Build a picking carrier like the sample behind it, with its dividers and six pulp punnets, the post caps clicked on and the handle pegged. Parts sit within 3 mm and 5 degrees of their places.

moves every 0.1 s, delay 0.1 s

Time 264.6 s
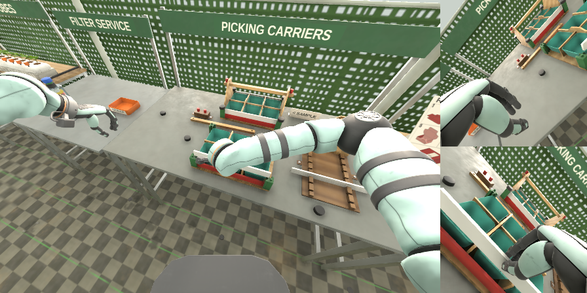C548 R511615336502600508530491595002t513532604i518546606m504546605e576554309 L412585343500600500467500406018t513476605i518445605m503446605e372542255 E500542

hold
hold
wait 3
R500499499
hold
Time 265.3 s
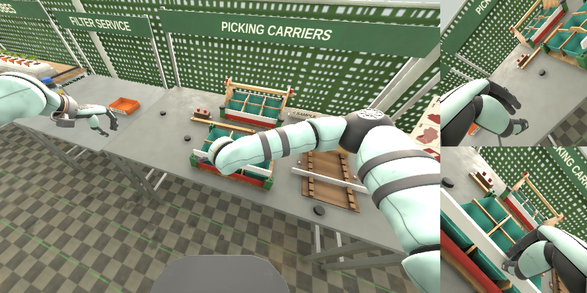C548 R511614336502600508530491595002t513532604i518546606m504546605e576554309 L412585343500600500467500406018t513476605i518445605m503446605e372542255 E500542

hold
R501498498
hold
hold
R501498499500500498500
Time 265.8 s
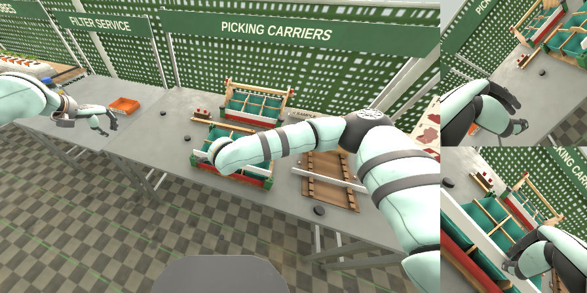C548 R511614336502600508530491595002t513532604i518546606m504546605e576554309 L412585343500600500467500406018t513476605i518445605m503446605e372542255 E500542

R501498500500500497500
R501498500500500498500
hold
hold
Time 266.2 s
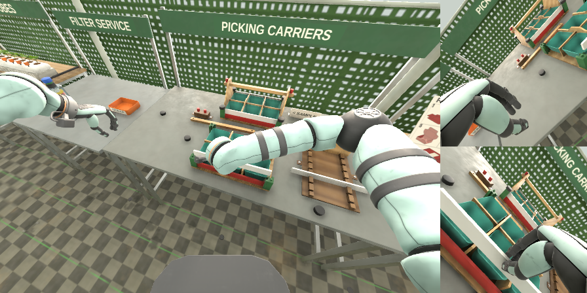C548 R511614336505600508529491595002t513532604i518546606m504546605e575553309 L412585343500600500467500406018t513476605i518445605m503446605e372542255 E500542

R502500499
R502503499500500499500
R502504499
R501504500
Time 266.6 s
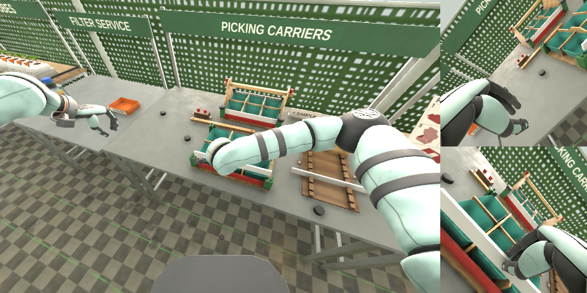C548 R512615336506599508529491595002t513532604i518546606m504546605e575554309 L412585343500600500467500406018t513476605i518445605m503446605e372542255 E500542

R501505499
R501506498499500500500
R501505498
R500504499
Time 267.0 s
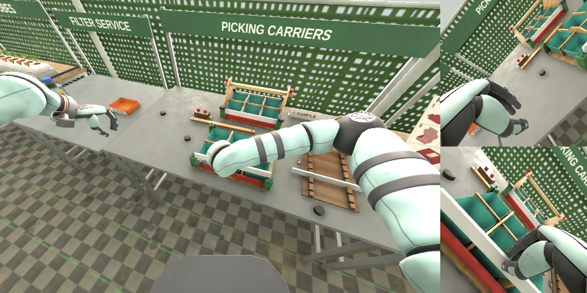C548 R512618336506600507529491595002t513532604i518546606m504546605e574556309 L412585343500600500467500406018t513476605i518445605m503446605e372542255 E500542

R498502499
R497501500
R499501500501500501500
R501502499501500502500
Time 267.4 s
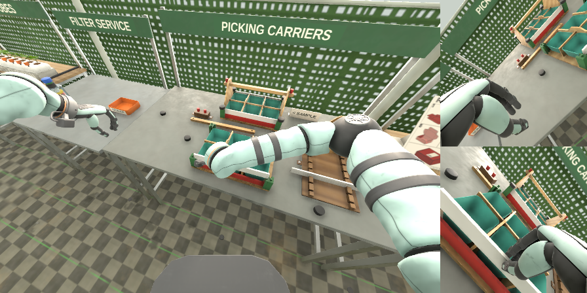C548 R511620336506600508529491595002t512532604i518546606m504546605e573557309 L412585343500600500467500406018t513476605i518445605m503446605e372542255 E500542

R501503498501500503500
R502503498501500503500
R502502498501500502500
R502501498
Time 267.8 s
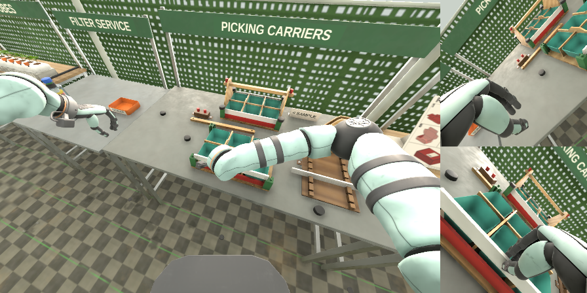C548 R511622336502600509530491595002t513532604i518546606m504546605e575559309 L412585343500600500467500406018t513476605i518445605m503446605e372542255 E500542

R502500498
hold
hold
R501502499499500500500
R501506499
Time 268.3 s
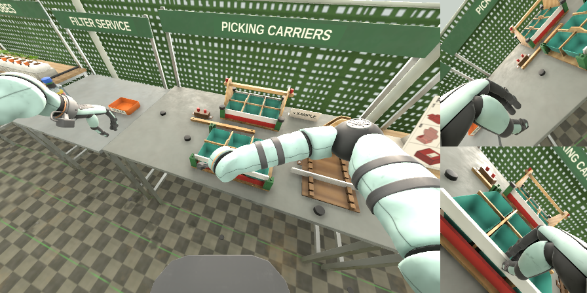C548 R511622336502600509530491595002t513532604i518546606m504546605e575560309 L412585343500600500467500406018t513476605i518445605m503446605e372542255 E500542

R501507500499500500500
R501506500498500501500
hold
R501499499500500500500
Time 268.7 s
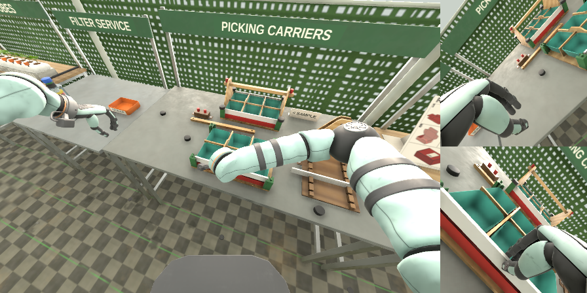C548 R511626336502600506530494595002t513532604i518546606m504546605e576562308 L412585343500600500467500406018t513476605i518445605m503446605e372542255 E500542

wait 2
Rt501504499i500497499m500498499
Rt499500500i500499500m500499500
R501497499t500499500i500501500m500501500
Rt500499500i500502500m500502500
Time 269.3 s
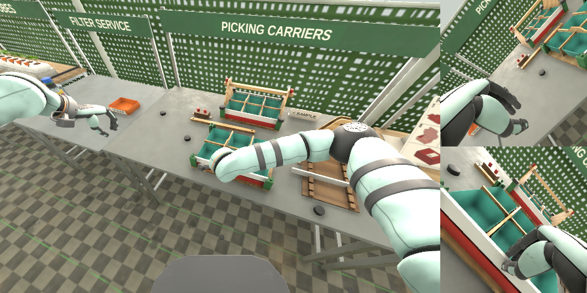C548 R511626336502600506530493595003t513531604i518547607m504546606e575562308 L412585343500600500467500406018t513476605i518445605m503446605e372542255 E500542

R501497498t500498500i500503500m500503500
Rt500497500i500503500m500503500
R501497499t500495500i500507499m500505500
Rt500497500i499505499
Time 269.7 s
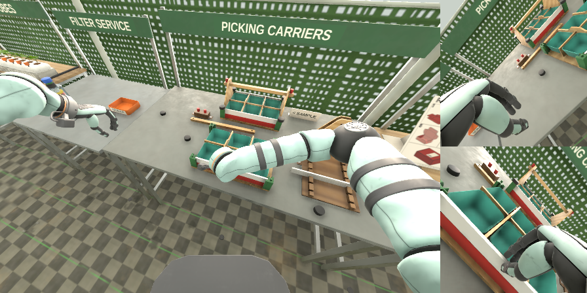C548 R511625336502600506530493595009t512528604i518550607m504550606e576561308 L412585343500600500467500406018t513476605i518445605m503446605e372542255 E500542

hold
Ri500501499
hold
Ri500499500
R501497499
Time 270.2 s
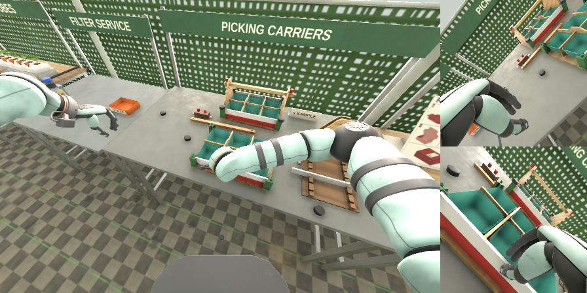C548 R511625336502600506530493595015t512526604i518554605m504553606e576561308 L412585343500600500467500406018t513476605i518445605m503446605e372542255 E500542

R501491499
R502484499
R507479498
R515478498
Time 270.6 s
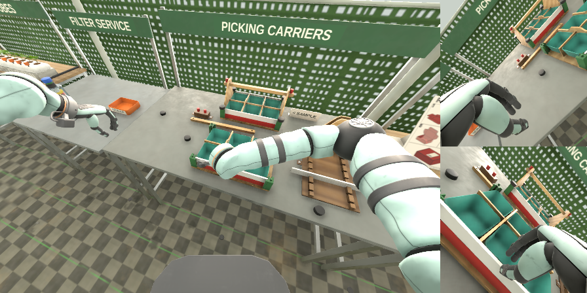C548 R513619336502600506530493595015t512526604i518553605m504553606e578557309 L412585343500600500467500406018t513476605i518445605m503446605e372542255 E500542

R529486497
R543497496499501500500
R550502496
R552502496499501500500
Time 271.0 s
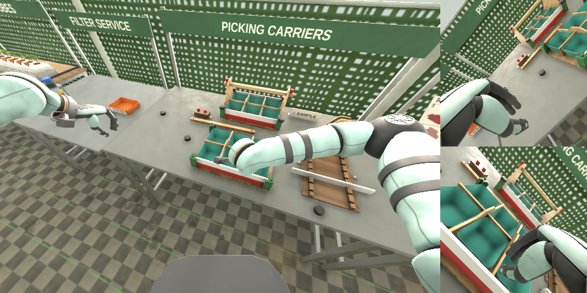C548 R529617335501600506530494595015t512526604i518553605m504553606e594554303 L412585343500600500467500406018t513476605i518445605m503446605e372542255 E500542

R551502496
R551502495499501500500
R551502495
R552503495499501500500
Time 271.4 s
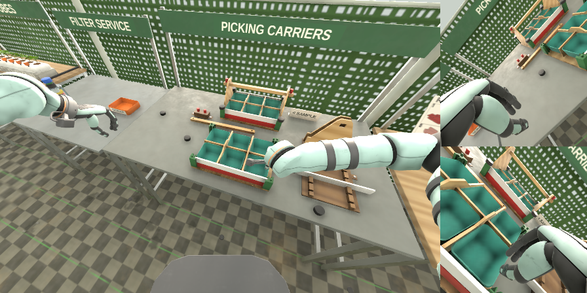C548 R552618333501600504531495595015t512526604i518553605m504553606e613552290 L412585343500600500467500406018t513476605i518445605m503446605e372542255 E500542

R552503496
R551502496499500500500
R551502496499501500500
R552502495499501500500
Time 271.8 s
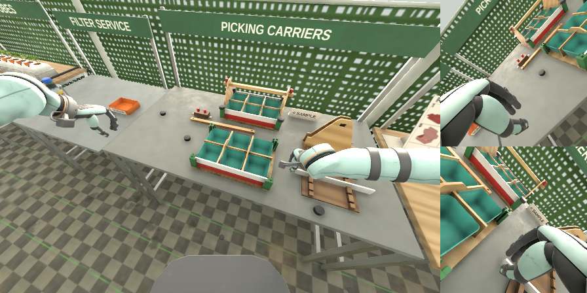C548 R575620332501600503532497595015t512526604i518553605m504553606e627547273 L412585344500600500467500406018t513476605i518445605m503446605e371542255 E500542

R551502495
R551502496499501500500e513485470
R551502496e508484474
R550503495
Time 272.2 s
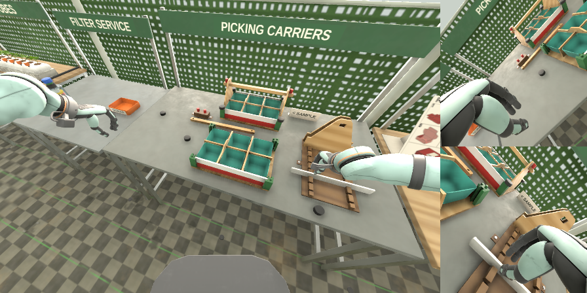C548 R598622331500600501533499594015t512526604i518553605m504553606e633541259 L412585344500600500467500406018t513476605i518445605m503446605e371543256 E500542

R544505496
R536509497499501500500
R522515498
R509520498
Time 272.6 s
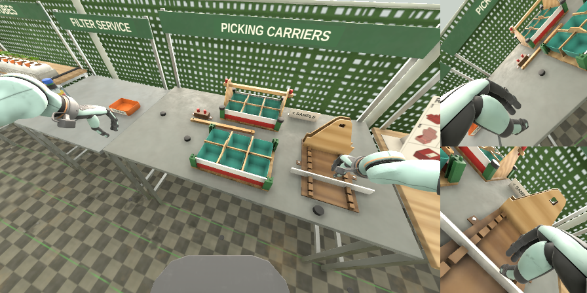C548 R613627330500600500534500594015t512526604i518553605m504553606e634540254 L412585344500600500467500406018t513476605i518445605m503446605e371543256 E500542

R502519499
R500515499
R499512499
R499509499
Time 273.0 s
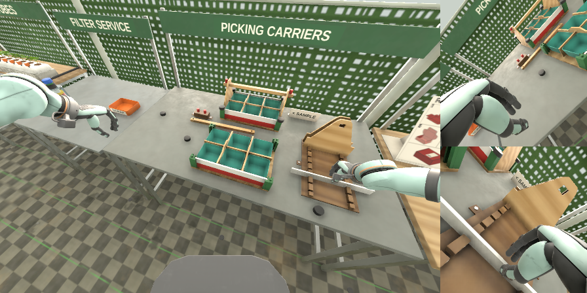C548 R614635330500600500534500594015t512526604i518553605m504553606e634544256 L412585344500600500467500406018t513476605i518445605m503446605e371543256 E500542

R500505499
hold
hold
hold
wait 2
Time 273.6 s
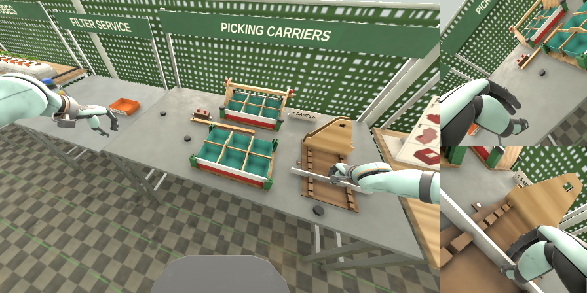C548 R614636330500600500534499594015t512526604i518553605m504553606e634545257 L412585344500600500467500406018t513476605i518445605m503446605e371543256 E500542

R499498499
R499498500
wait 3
Rt500504500i500495500m500494499
hold
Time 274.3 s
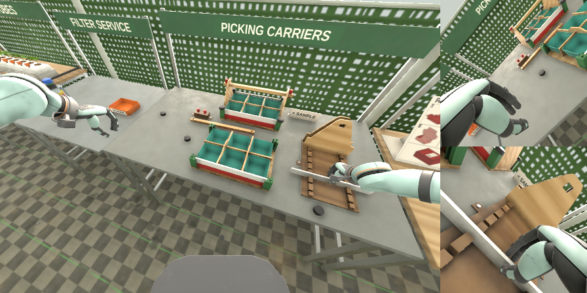C548 R614636330500600500534499594014t512526604i518553605m504553606e634545257 L412585344500600500467500406018t513476605i518445605m503446605e371543256 E500542

Rt500504500i500494500m500494500
Rt500504500i500494500m500495500
Rt500504500i500494500m500495500
Rt500501500i500497500m500499500
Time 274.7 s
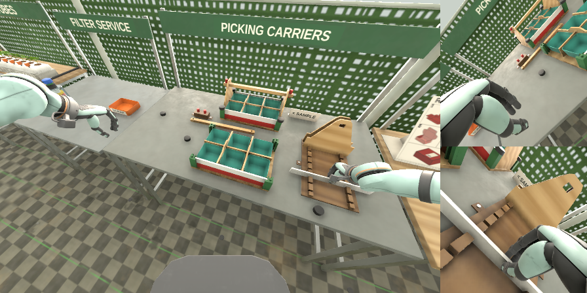C548 R614636330500600500534499594004t513530605i518546606m504546606e634545257 L412585344500600500467500406018t513476605i518445605m503446605e371543256 E500542

Rt501505498i500497498m500499499
Rt501509497i499495497m500498498
Rt501512496i500495497m500497498
Ri500496497
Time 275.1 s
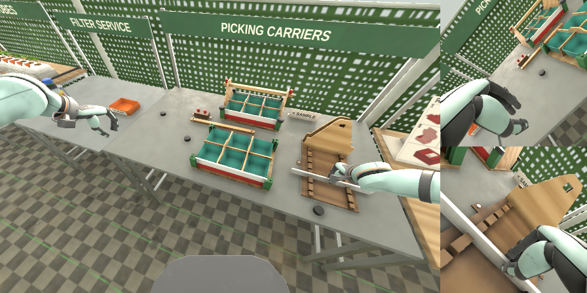C548 R614636330500600500534499594002t513529605i517544606m503545605e634545257 L412585344500600500467500406018t513476605i518445605m503446605e371543256 E500542

Rt501514496i500494497m500496499
Ri499493497
Rt501512496i499492497
hold
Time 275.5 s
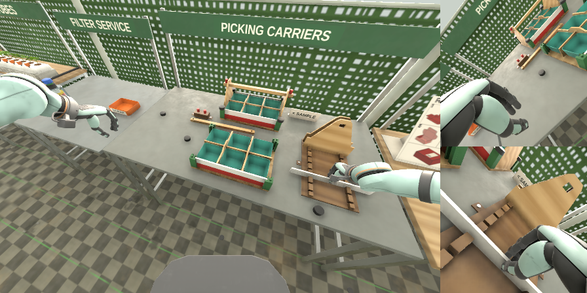C548 R614636330500600500534499594001t513531604i518545606m503545606e634545257 L412585344500600500467500406018t513476605i518445605m503446605e371543256 E500542

hold
Rt502511496i499493497
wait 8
R500491499
R500482499
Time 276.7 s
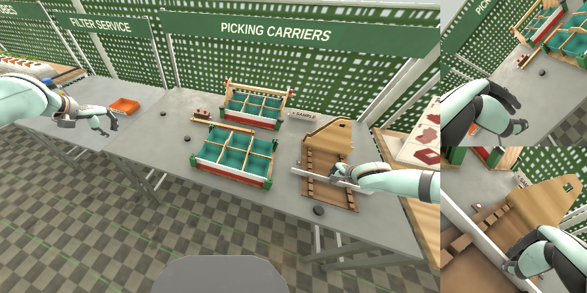C548 R614636330500600500534500594001t513531604i517545606m503545606e634544256 L412585344500600500467500406018t513476605i518445605m503446605e371543256 E500542

R500475499
R499470499
R496465501
R491465505
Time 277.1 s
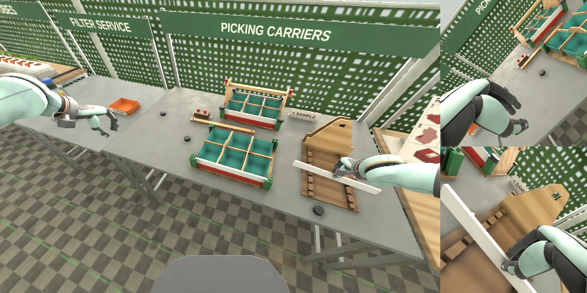C548 R613624330500600501534499594001t513531604i517545606m503545606e634538252 L412585344500600500467500406018t513476605i518445605m503446605e371543256 E500542

R478475514
R466486523500499500500
R459492529e489510537
R456493531501499499500
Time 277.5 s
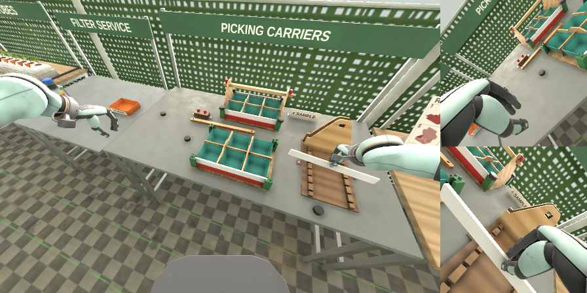C548 R602615338500600500533499594001t513531604i517546606m503545606e632539262 L412585344500600500467500406018t513476605i518445605m503446605e371543256 E500542

R455492530
R455492529
R455492529501499500500
R456492530501499499500
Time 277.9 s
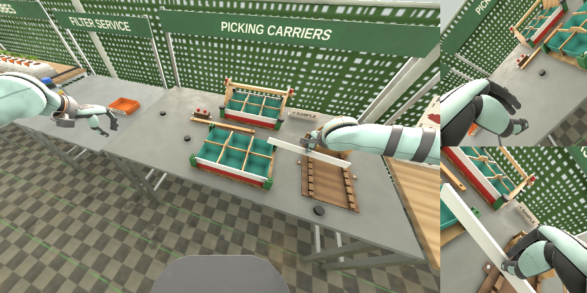C548 R582612351502600501532499595001t513531604i517546606m503545606e622544280 L412585344500600500467500406018t513476605i518445605m503446605e372542255 E500542

R456493530501499499500
R456493530e464505536
R456492530501499500500e462503533
R456492529e459505530
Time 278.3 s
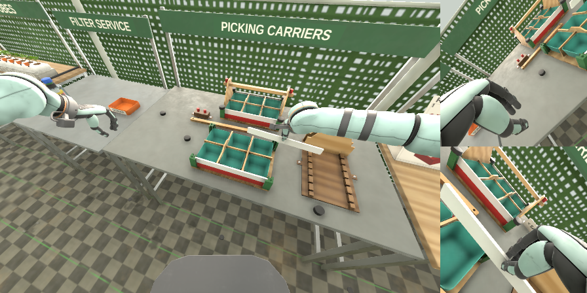C548 R562610365503600501531498595001t513531604i517546606m503545606e606547296 L412585343500600500467500406018t513476605i518445605m503446605e372542255 E500542

R456492529501499499500e456506527
R456492529e452505525
R457493529502499500500
R460494528502499500500
